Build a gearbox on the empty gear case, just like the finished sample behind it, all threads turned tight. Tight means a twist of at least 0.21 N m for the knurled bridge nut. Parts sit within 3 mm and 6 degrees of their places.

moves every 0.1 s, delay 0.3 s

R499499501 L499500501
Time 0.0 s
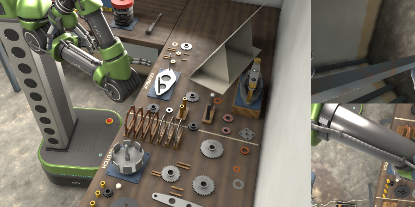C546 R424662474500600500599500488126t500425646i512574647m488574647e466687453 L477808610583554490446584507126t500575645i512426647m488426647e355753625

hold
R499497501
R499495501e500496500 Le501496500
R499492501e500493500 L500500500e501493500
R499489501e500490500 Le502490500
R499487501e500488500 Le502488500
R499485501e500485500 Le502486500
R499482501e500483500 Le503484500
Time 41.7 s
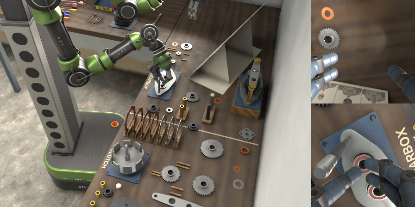C546 R503744520500600500426500567005t500488646i512511647m488511647e413717506 L550720622500600500551500586067t500543645i512458647m488458647e464703610

R502496497t500493500i500507500m500507500
R506491495500501500500t500485500i500515500m500515500
R515486489501503500500t500486500
R525483483501504501500
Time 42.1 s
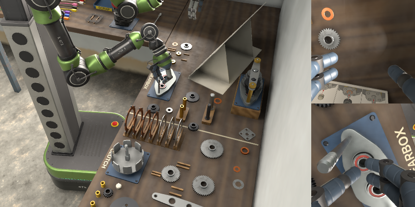C546 R503744520500600500426500567008t500487646i512512647m488512647e413717506 L550720622500600500551500586067t500543645i512458647m488458647e463703610

R536480475501505501500
R544478469501506501500
R550477465501506501500
R553477463501506501500
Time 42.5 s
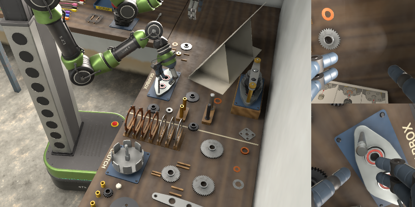C546 R511739515499600501429499570035t500473646i512525647m488526647e421715507 L550720622500600500551500586067t500543645i512458647m488458647e463703610

R554478462501505501500
R554479462502505501500
R554481462502504501500
R552483463502504501500
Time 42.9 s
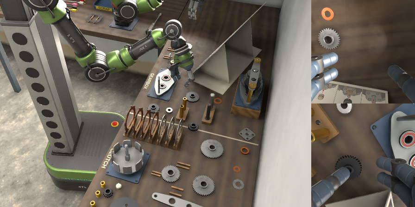C546 R528731503497600502434496575036t500473646i512526647m488526647e439710506 L550720622500600500551500586067t500543645i512458647m488458647e463703610

R547486467
R539490472501502500500
R528495479
R519500486
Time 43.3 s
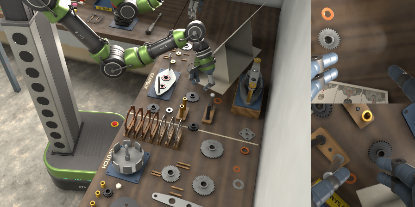C546 R546726491495600505437493578036t500473646i512526647m488526647e457700502 L550720622500600500551500586067t500543645i512458647m488458647e463703610

R510501492500501499500
hold
hold
hold
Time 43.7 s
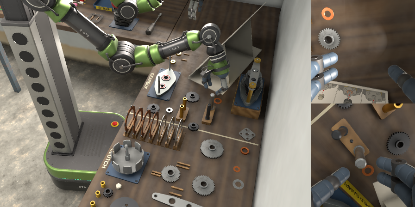C546 R554725485495600506438492578036t500473646i512526647m488526647e464694499 L550720622500600500551500586067t500543645i512458647m488458647e463703610

hold
R499505501
R499512501
R498521501 L499499500
R498528500
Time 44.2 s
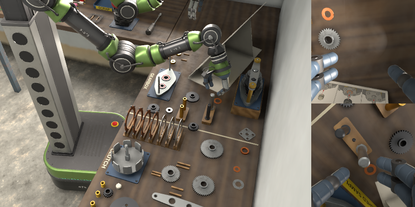C546 R555725484496600506439493579036t500473646i512526647m488526647e464694499 L550720622500600500551500586067t500543645i512458647m488458647e463703610

R498527500
R499522500
R499513500
hold
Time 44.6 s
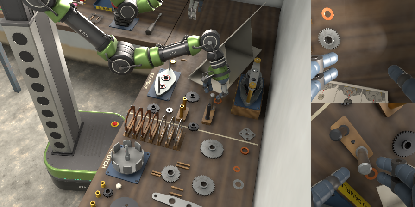C546 R555734485496600506439493579036t500473646i512526647m488526647e462696500 L550720622500600500551500586067t500543645i512458647m488458647e463703610

hold
hold
hold
Rt500506500i500495500m500494500
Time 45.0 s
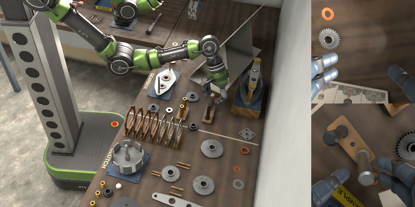C546 R555737485496600506439493579036t500473646i512526647m488526647e461697500 L550720622500600500551500586067t500543645i512458647m488458647e463703610

hold
Rt500506500i500495500
Rt500506500i500495500m500494500
Rt500506500i500495500m500494500
Rt500506500i500495500m500494500
Rt500506500i500495500m500494500
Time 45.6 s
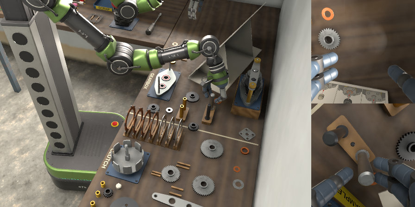C546 R555737485496600506438493579025t500478646i512522647m488521647e461697500 L550720622500600500551500586067t500543645i512458647m488458647e463703610

Rt500506500i500495500m500494500
Rt500500499i500494500m500499500
Rt500504498i500497499m500496498
Rt500511495i500493497m500491496
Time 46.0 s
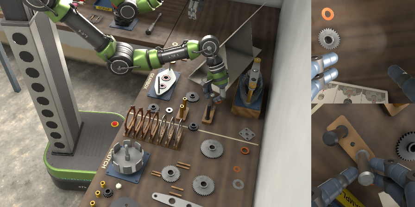C546 R555737485496600506438493579013t500485646i512515647m488515647e461697500 L550720622500600500551500586067t500543645i512458647m488458647e463703610

Rt500514494i500492496m500490496
R499496500t500513495
R499491500m500490496
R499482500
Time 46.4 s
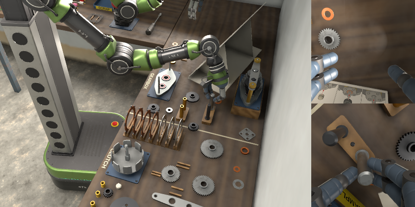C546 R555737485496600506438493579010t500486645i512514647m488514647e461697500 L550720622500600500551500586067t500543645i512458647m488458647e463703610

R499473500
R498467502i500491496m500489496
R495466504t500514494i500490496m500488495
R488469511500498501500t500515493i500489495m500487494
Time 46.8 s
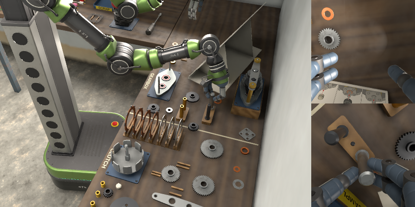C546 R555734485496600506438493579009t500487645i512514647m488514647e462696500 L550720622500600500551500586067t500543645i512458647m488458647e463703610

R479473521500497501500t500516493i500488495m500486494
R470477531500495501500
R463481539500494500500m500487495
R458486544500493500500
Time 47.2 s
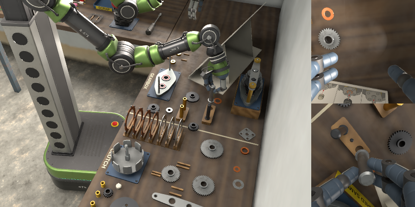C546 R553725486496600506438493578009t500487645i512514646m488513647e463695500 L550720622500600500551500586067t500543645i512458647m488458647e463703610

R455490546500492500500
R454494546500492501500
R454497547500491501500
R455501547500490501500
